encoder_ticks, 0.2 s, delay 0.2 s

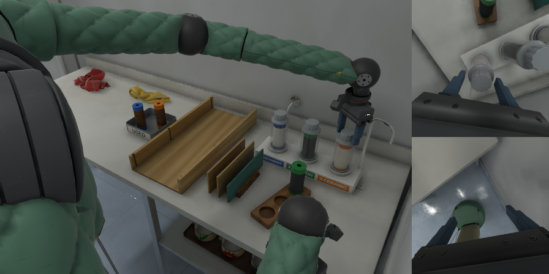R joints -10 27 -8 133 28 -115 27, 455 -295 131, 0 0 -100, 0 -100 0, 110. L joints 75 8 -92 58 -101 79 -148, 940 -71 187, 0 0 -100, 32 95 0, 66. Torso joints 944. Base. Camera 113 -533 804, 44 69 -58, 82 -57 -6
1934,2361,1954,3562,2363,743,2352,110,2904,2145,1005,2707,902,2946,362,66,944,0,0,2048

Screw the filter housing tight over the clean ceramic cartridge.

1934,2360,1953,3562,2362,743,2352,110,2909,2146,1006,2712,904,2950,359,66,944,0,0,2048
